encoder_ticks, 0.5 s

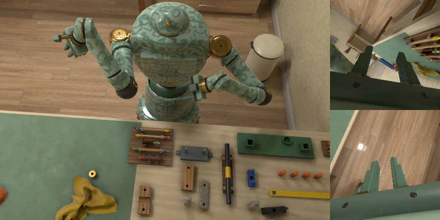R joints 113 -17 24 119 4 135 -123, 303 -422 357, -12 -58 -81, -73 -50 46, 22. L joints 74 48 -34 142 -101 85 -3, 368 64 179, -2 -80 -60, 91 24 -35, 46. Torso joints 162. Base. Camera 1043 39 1295, -46 -3 -89, -7 100 0
3332,1859,2325,3405,2095,3587,653,22,2890,2592,1656,3664,895,3017,2009,46,162,0,0,2048

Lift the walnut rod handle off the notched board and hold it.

3169,1913,2196,3278,1937,3573,810,22,2853,2586,1687,3651,926,2975,1944,46,164,0,0,2048
